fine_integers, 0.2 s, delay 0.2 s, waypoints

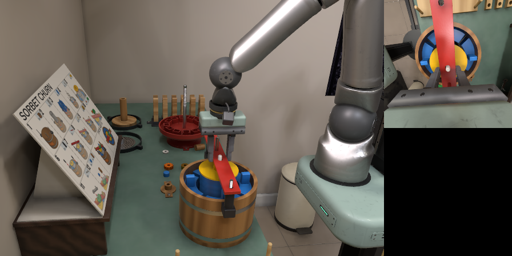R 403 5 212, 0 0 -100, 100 -2 0, 38. Base. Camera 596 734 632, -14 -90 -41, -99 14 3
40282,529,21224,-22354,-22004,21,3782,0,0,0

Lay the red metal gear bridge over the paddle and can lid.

40306,410,21217,-22338,-22001,-45,9,6,54,0
